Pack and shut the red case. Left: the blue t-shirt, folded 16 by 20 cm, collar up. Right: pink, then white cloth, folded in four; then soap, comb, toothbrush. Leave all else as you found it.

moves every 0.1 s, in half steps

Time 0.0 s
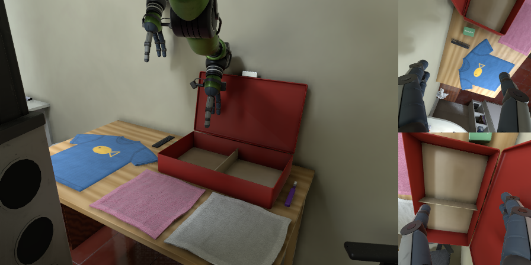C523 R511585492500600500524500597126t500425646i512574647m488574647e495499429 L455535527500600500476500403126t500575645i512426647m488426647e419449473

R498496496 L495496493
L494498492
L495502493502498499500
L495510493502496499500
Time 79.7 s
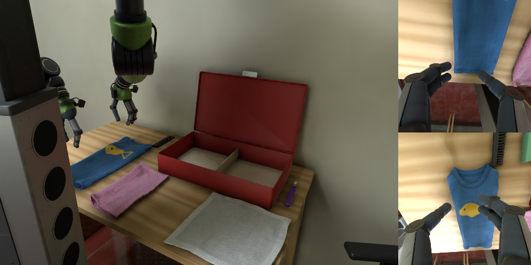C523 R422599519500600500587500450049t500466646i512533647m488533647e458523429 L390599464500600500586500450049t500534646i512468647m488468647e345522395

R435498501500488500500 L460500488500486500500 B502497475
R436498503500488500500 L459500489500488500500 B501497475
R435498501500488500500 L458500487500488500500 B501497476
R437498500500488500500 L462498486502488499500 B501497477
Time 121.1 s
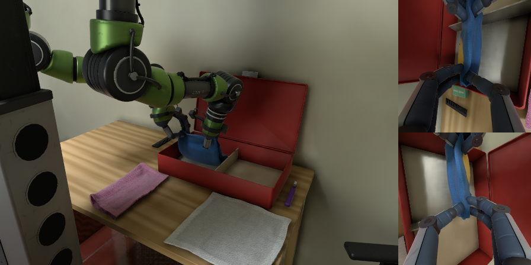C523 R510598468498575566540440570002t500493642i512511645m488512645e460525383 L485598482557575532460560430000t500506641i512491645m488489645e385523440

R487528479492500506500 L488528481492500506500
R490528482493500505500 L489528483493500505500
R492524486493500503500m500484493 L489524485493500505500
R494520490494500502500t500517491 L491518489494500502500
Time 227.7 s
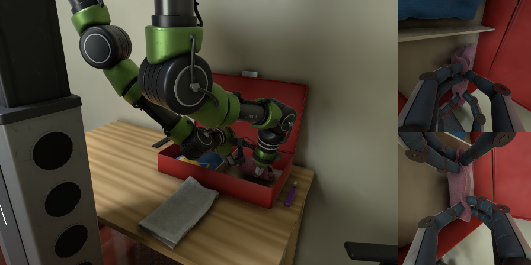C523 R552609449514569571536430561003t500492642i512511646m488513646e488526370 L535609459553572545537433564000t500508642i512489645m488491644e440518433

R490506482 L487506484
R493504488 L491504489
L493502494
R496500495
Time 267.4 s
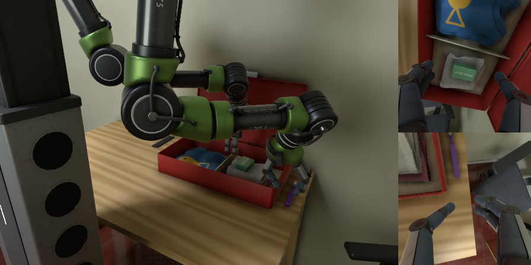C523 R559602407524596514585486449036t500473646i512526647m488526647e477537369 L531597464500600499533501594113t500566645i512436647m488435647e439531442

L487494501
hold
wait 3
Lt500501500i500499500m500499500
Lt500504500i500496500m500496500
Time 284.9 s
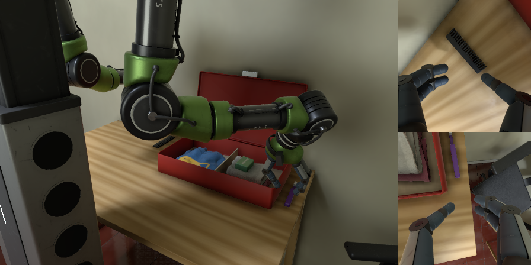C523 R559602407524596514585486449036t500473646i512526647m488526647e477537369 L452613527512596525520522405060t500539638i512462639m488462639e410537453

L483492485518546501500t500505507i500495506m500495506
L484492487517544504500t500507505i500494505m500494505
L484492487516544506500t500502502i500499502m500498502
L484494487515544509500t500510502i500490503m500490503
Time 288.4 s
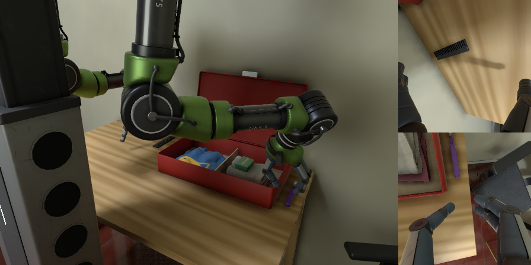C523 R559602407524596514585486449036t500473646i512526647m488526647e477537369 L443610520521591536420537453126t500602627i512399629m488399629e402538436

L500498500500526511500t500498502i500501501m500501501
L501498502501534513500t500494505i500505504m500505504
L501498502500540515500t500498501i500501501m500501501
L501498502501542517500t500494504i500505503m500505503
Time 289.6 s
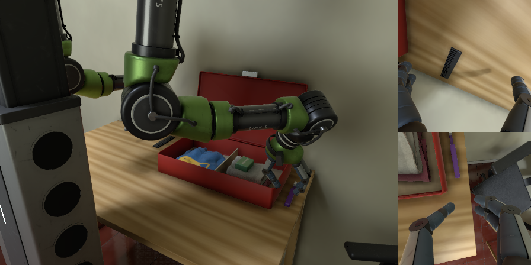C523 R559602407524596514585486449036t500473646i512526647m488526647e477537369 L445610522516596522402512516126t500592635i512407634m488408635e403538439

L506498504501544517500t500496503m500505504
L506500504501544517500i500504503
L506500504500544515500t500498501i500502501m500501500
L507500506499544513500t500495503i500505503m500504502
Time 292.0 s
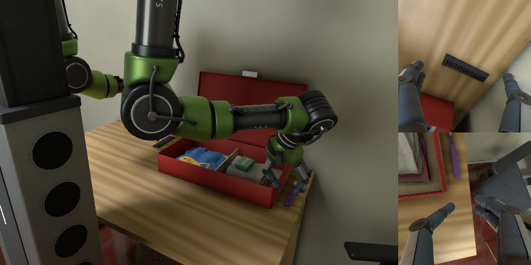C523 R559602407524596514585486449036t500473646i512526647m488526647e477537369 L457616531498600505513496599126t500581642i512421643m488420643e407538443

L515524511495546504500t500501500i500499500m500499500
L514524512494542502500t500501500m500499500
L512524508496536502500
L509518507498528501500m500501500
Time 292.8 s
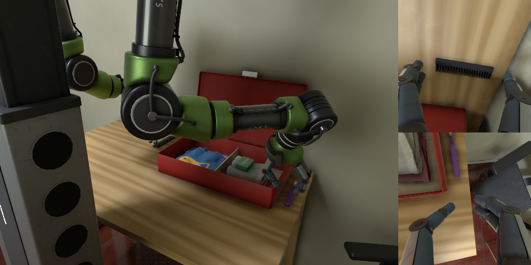C523 R559602407524596514585486449036t500473646i512526647m488526647e477537369 L460621533497600502541500591126t500582642i512419643m488420643e409538448

hold
hold
L497500499
L497502499
L497506499
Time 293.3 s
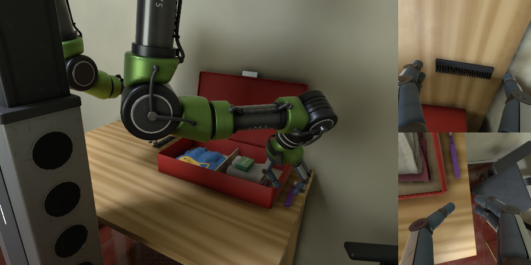C523 R559602407524596514585486449036t500473646i512526647m488526647e477537369 L460622533497600502542500591126t500582642i512419643m488420643e409538448

L499510498
L500514500
L500516500
L498518501
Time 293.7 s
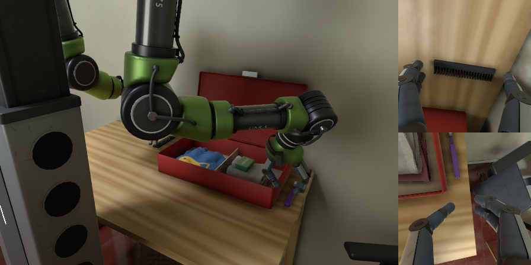C523 R559602407524596514585486449036t500473646i512526647m488526647e477537369 L460624533497600502542500591126t500582642i512419643m488420643e410537449

L497518499
L497516499
L497514499
L499510498
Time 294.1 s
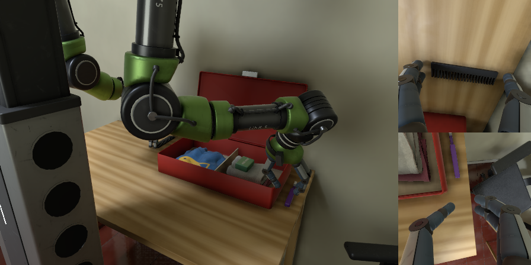C523 R559602407524596514585486449036t500473646i512526647m488526647e477537369 L460627533497600502542500591126t500582642i512419643m488420643e410537450

L499508498
hold
hold
hold
Lt500494503i500507503m500503502
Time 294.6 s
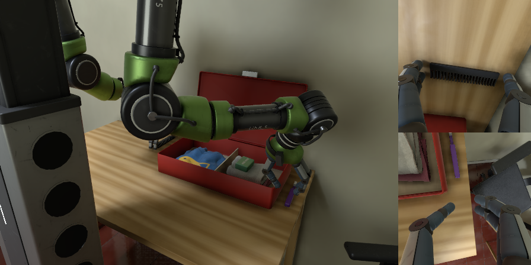C523 R559602407524596514585486449036t500473646i512526647m488526647e477537369 L460628533497600502542500591126t500582642i512419643m488420643e411537450

Lt500493504m500504503
Lt500493503i500507503m500504503
Lt500494502i500504502m500506503
Lt500494501i500503501m500508502
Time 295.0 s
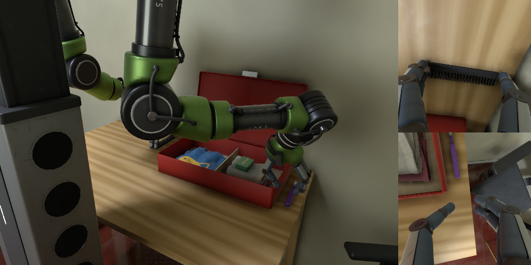C523 R559602407524596514585486449036t500473646i512526647m488526647e477537369 L460627533497600502542500591126t500574646i512426646m488424646e411537450

Lt500495500i500507501m500508501
Lt500495500m500505501
Lt500501500m500501501
Lt500496502i500501501m500504502
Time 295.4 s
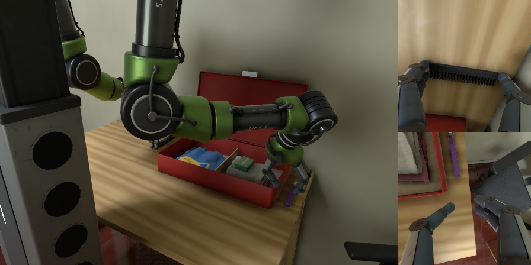C523 R559602407524596514585486449036t500473646i512526647m488526647e477537369 L460628533497600501542500591126t500573645i512429646m488426646e411537450

Lt500492503i500504502m500507502
L498500501500500500500t500490503m500508502
Li500506502
hold
L499500498t500493502
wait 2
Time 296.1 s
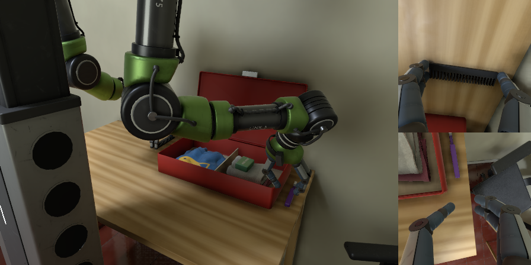C523 R559602407524596514585486449036t500473646i512526647m488526647e477537369 L460627533497600501542500591126t500571645i512429647m488427646e411537450

L499496498
L497492499
L497488499500498500500
L497482499
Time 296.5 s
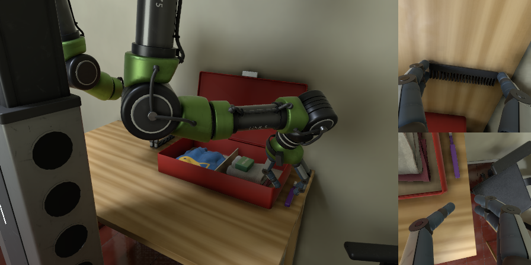C523 R559602407524596514585486449036t500473646i512526647m488526647e477537369 L460626533497600501541500591126t500571645i512429647m488427646e411537450

L498480496500496500500
L498476494
L498474494500496500500
L497474497500496500500
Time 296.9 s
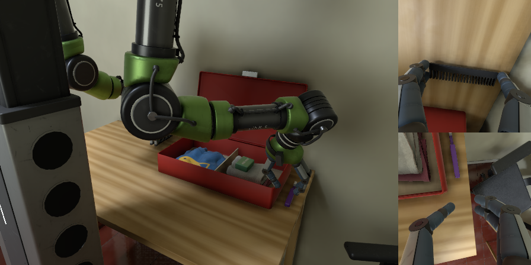C523 R559602407524596514585486449036t500473646i512526647m488526647e477537369 L459623533497600501539500592126t500571645i512429647m488427646e410538448

L497476497500496500500
L497478497
L497486497500498500500
hold
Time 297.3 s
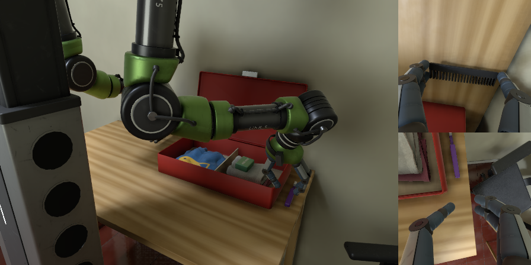C523 R559602407524596514585486449036t500473646i512526647m488526647e477537369 L459620532497600501538500593126t500571645i512429647m488427646e409538447

hold
L499498498
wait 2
L498494494
L496488491
L497476482499498498500
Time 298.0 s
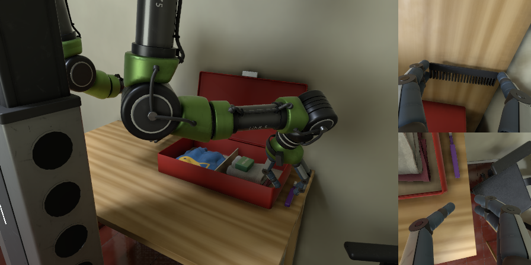C523 R559602407524596514585486449036t500473646i512526647m488526647e477537369 L459619532497600501538500593126t500571645i512429647m488427646e408538446

L496466474
L497456462499496498500
L497454456
L502454454499496498500
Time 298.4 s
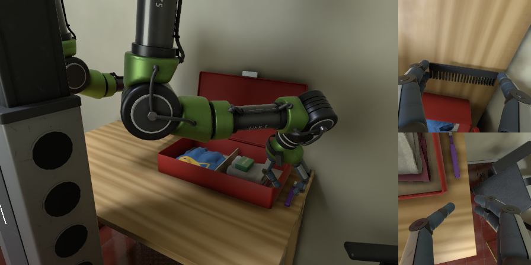C523 R559602407524596514585486449036t500473646i512526647m488526647e477537369 L459613527498600501536500593126t500571645i512429647m488427646e405538441

L507460454
L511468454
L517474452
L522480450
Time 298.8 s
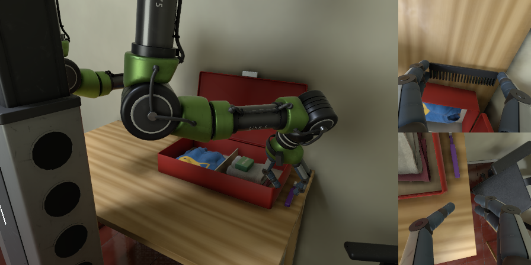C523 R559602407524596514585486449036t500473646i512526647m488526647e477537369 L460607520498600501535500594126t500571645i512429647m488427646e402538436

L528480447499502498500
L533482445
L537484443
L543486443499502498500
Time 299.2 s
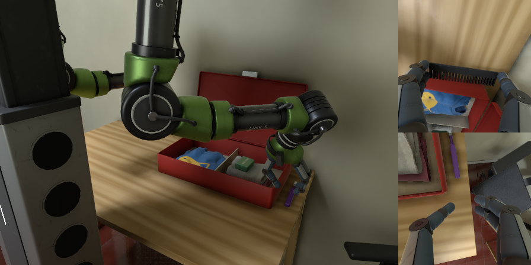C523 R559602407524596514585486449036t500473646i512526647m488526647e477537369 L466605511499600501536500593126t500571645i512429647m488427646e399538434

L546488444
L549490447497504499500
L548492450
L550492453
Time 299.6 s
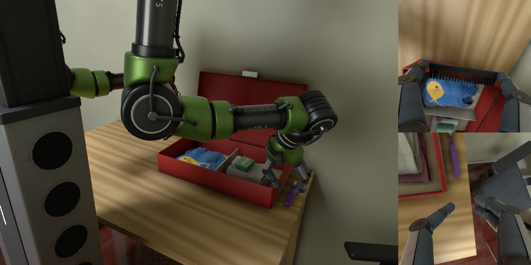C523 R559602407524596514585486449036t500473646i512526647m488526647e477537369 L474603503499600500537500593126t500571645i512429647m488427646e399538435

L551494457499502498500
L552496459
L550496460498502496500
L551496461
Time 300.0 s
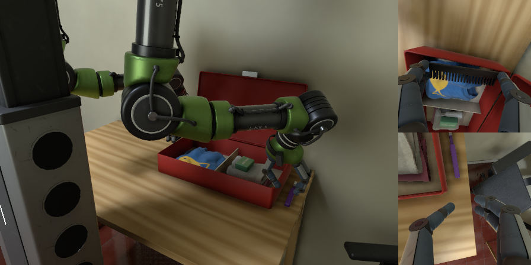C523 R559602407524596514585486449036t500473646i512526647m488526647e477537369 L482602496500600500538500592126t500571645i512429647m488427646e401538437

L551498461497502497500
L553498461
L554498463499504498500
L554496463
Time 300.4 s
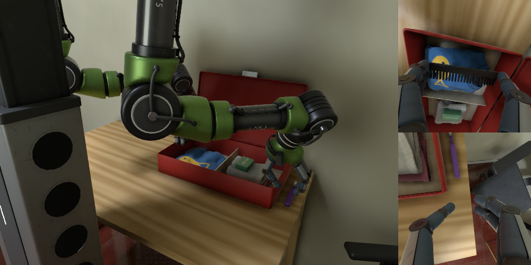C523 R559602407524596514585486449036t500473646i512526647m488526647e477537369 L491602490501600499539501592126t500571645i512429647m488427646e405538440

L554496463499502498500
L554496463498502496500
L553498461
L554498463498502496500
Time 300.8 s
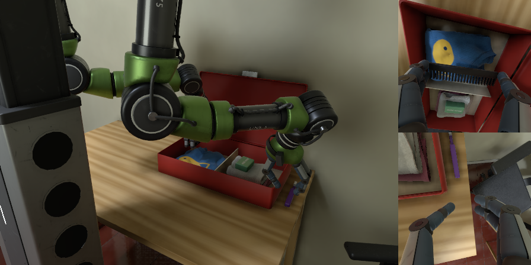C523 R559602407524596514585486449036t500473646i512526647m488526647e477537369 L499602485502600498540501592126t500571645i512429647m488427646e410538441

L556498462
L556498464499502498500
L556498464499502498500
L554498463
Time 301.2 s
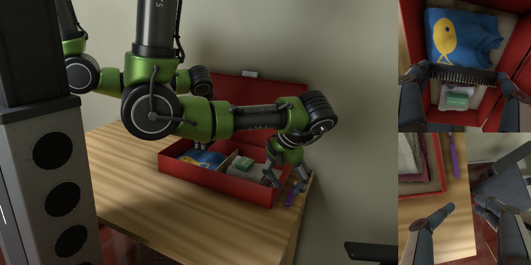C523 R559602407524596514585486449036t500473646i512526647m488526647e477537369 L510602478503600498541501591126t500571645i512429647m488427646e417537442

L554498463497502497500
L554498463
L555498464498502496500
L556498464499502498500
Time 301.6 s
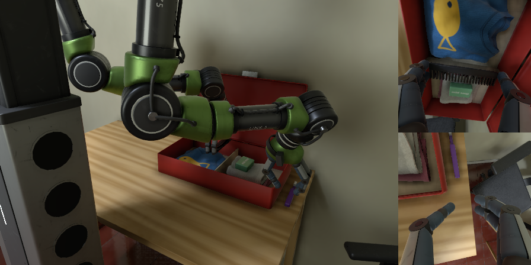C523 R559602407524596514585486449036t500473646i512526647m488526647e477537369 L519602472504600497542501591126t500571645i512429647m488427646e425536443

L558498463499502498500
L560498462
L560500462499502498500
L560502462
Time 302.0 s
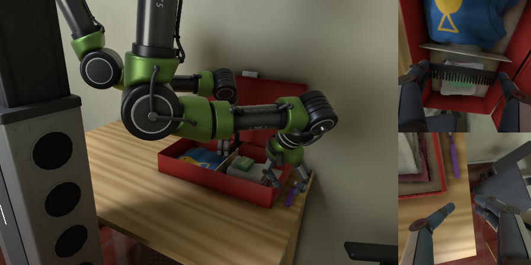C523 R559602407524596514585486449036t500473646i512526647m488526647e477537369 L529602467504600497543501590126t500571645i512429647m488427646e434533442

L560502462
L558504463
L555504464499500498500
L551506466
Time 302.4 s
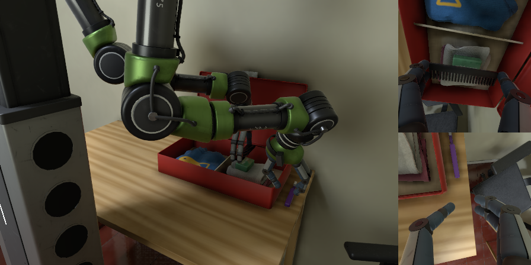C523 R559602407524596514585486449036t500473646i512526647m488526647e477537369 L537603461505600496543501590126t500571645i512429647m488427646e444529441

L544508471
L536514477499502498500
L525522483
L517522489
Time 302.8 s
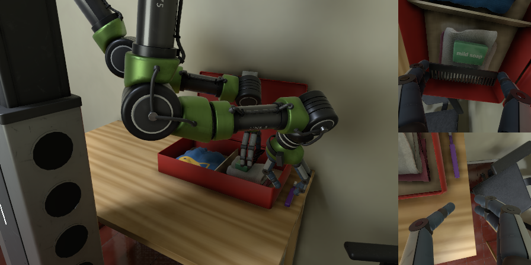C523 R559602407524596514585486449036t500473646i512526647m488526647e477537369 L545605457505600496544501590126t500571645i512429647m488427646e452525440

L510520492
hold
hold
hold
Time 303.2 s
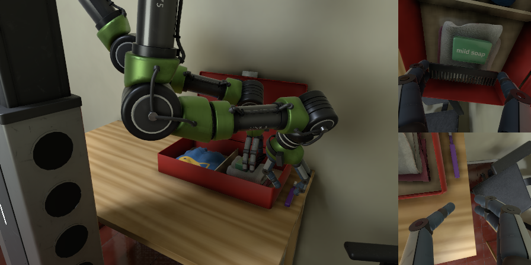C523 R559602407524596514585486449036t500473646i512526647m488526647e477537369 L547608456506600496544501590126t500571645i512429647m488427646e454523440

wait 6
L498500501
L498504501
L498508501
L497512499
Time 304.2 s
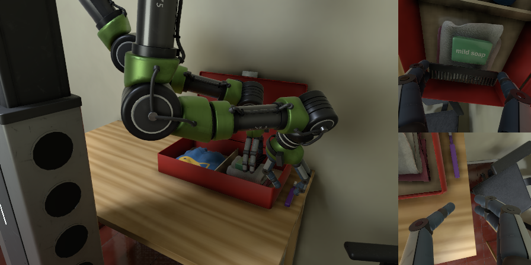C523 R559602407524596514585486449036t500473646i512526647m488526647e477537369 L547609456506600496544501590126t500571645i512429647m488427646e455523440

L497518499
L497522497
L497524497
L499522498
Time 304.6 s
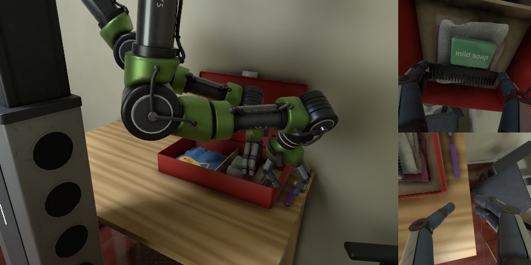C523 R559602407524596514585486449036t500473646i512526647m488526647e477537369 L547613455506600496544501590126t500571645i512429647m488427646e457522440

L497520499
L497518499
L497514499
L499508498
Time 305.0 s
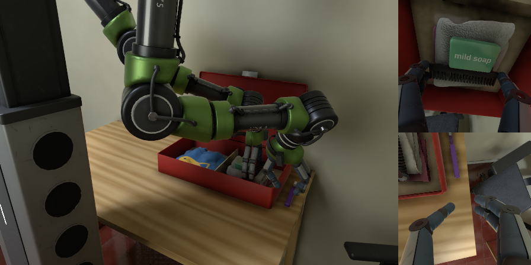C523 R559602407524596514585486449036t500473646i512526647m488526647e477537369 L547616455506600496544501590126t500571645i512429647m488427646e459520440

hold
L497502499
hold
hold
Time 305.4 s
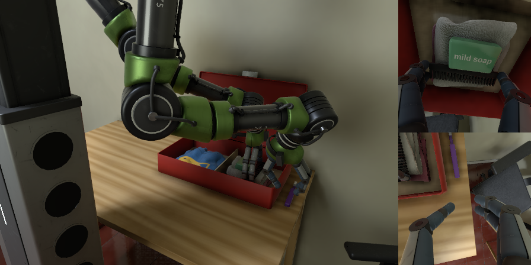C523 R559602407524596514585486449036t500473646i512526647m488526647e477537369 L547616455506600496544501590126t500571645i512429647m488427646e460519440

hold
Lt500494502i500504502m500506502
Lt500498501i500501501m500502501
Lt500501500i500499500m500499500
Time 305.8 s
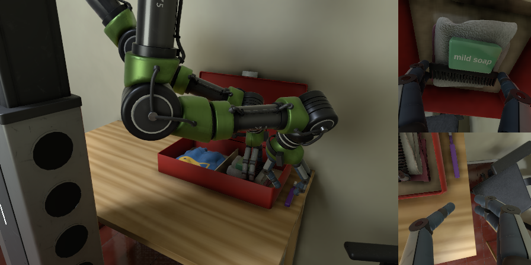C523 R559602407524596514585486449036t500473646i512526647m488526647e477537369 L547616455506600496544501590126t500572645i512428647m488427646e460519440

Lt500502500i500498500m500498500
Lt500502500i500497499m500498500
Lm500498500
Lt500504499i500497499m500497499
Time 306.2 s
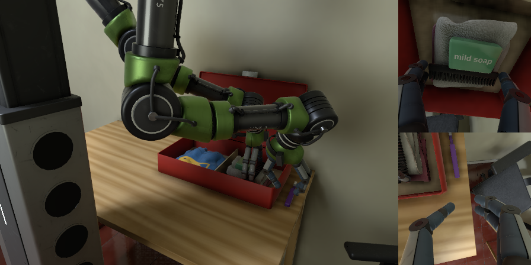C523 R559602407524596514585486449036t500473646i512526647m488526647e477537369 L547616455506600496544501590126t500574645i512425646m488424646e460519440

L498496501t500504498i500497498
Lt500504498i500497498m500498498
L498492501t500504498i500496498m500497498
L496490500
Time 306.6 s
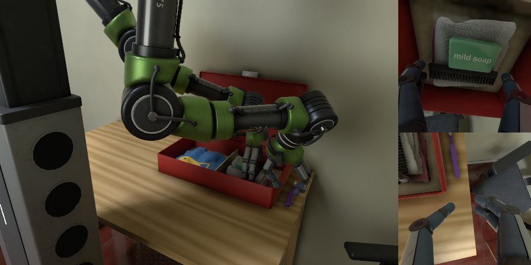C523 R559602407524596514585486449036t500473646i512526647m488526647e477537369 L547616455506600496544501590126t500579643i512422644m488422644e460520440

Li500498499
hold
hold
hold
L497490499
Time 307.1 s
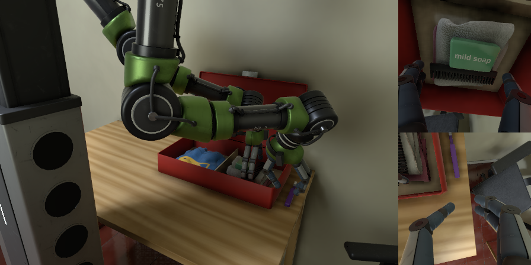C523 R559602407524596514585486449036t500473646i512526647m488526647e477537369 L547615455506600496544501590126t500580643i512421644m488420643e459520440

L497482499
L496470500
L494458502
R498498501499498498500 L489452505
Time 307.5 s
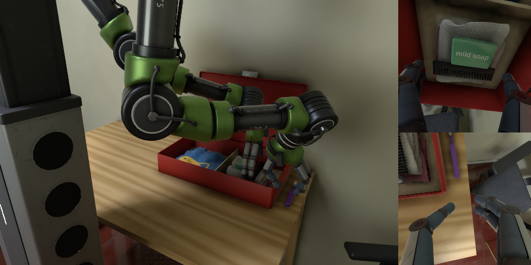C523 R559602407524596514585486449036t500473646i512526647m488526647e477537369 L547612455506600496544501590126t500580643i512421643m488420643e456522440

R498498501501494497500t500498500i500501500m500502500 L482450508500498500500
R501500502502486495500 L467456509
R502500504502480495500t500496500i500503500m500504500 L453460513500496500500
R502502506503474492500i500503500 L440466516
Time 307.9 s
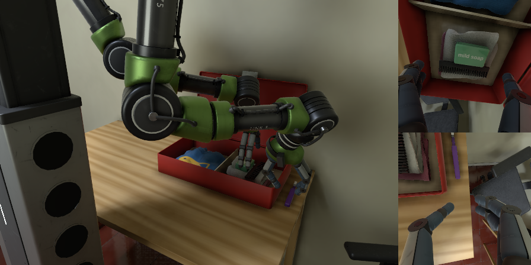C523 R560602407525596516587485452038t500472646i512527647m488527647e478537369 L544605456506600496543501590126t500580643i512421643m488420643e448527440

R503502507504470490500t500497500i500504500m500503500 L430470518
R503504507504468490500t500497500i500503500m500503500 L426474520500498500500
R505504507504466488500t500497500i500504500m500503500 L425480518500496500500
R506504508504466488500t500497500m500503500 L428486519503496501500
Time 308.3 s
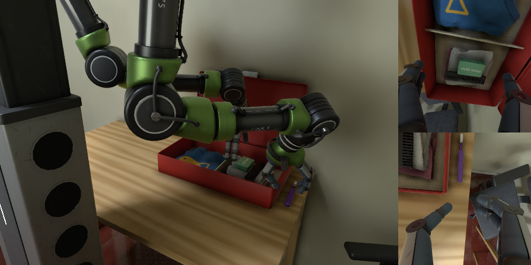C523 R561603408527594523593481469046t500468646i512531647m488531647e479537369 L532600460506600496542501591126t500580643i512421643m488420643e435533441

R506504508504466488500t500497500i500504500m500504500 L432490518
R506504510504466490500t500496500i500504500m500504500 L432492518503498501500
R506504510504466490500 L433494517503498501500
R506504510504466488500t500496500i500504500m500504500 L433494517503498501500
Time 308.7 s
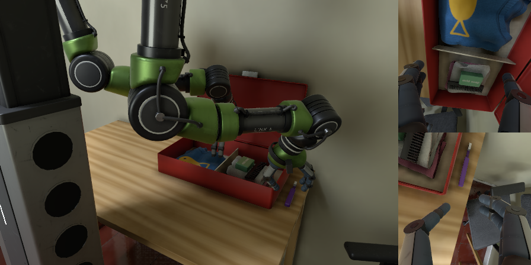C523 R562604410528591530596475487054t500464646i512535647m488535647e480537370 L521598463506600497540500591126t500580643i512421643m488420643e425536441

R506504510504466488500t500496500i500504500m500504500 L433494517503498501500
R506504510500466489500t500496500i500504500m500504500 L431494516503496501500
R505504513498466490500t500497500i500504500m500504500 L431496516
R506506515494466490500t500496500i500504500m500504500 L431496516503498503500
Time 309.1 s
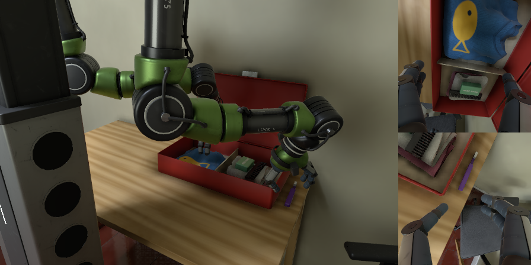C523 R563604412527589536595469505062t500460646i512539647m488539647e483538370 L510598465505600499539499592126t500580643i512421643m488420643e415537440

R506506515491466489500t500496500i500504500m500504500 L431496516503498503500
R509506516491466489500t500495500i500505500m500505500 L431496516
R507506517491466489500 L429496517503498501500
R509506516491466489500t500495500i500505500m500505500 L429496517503498501500
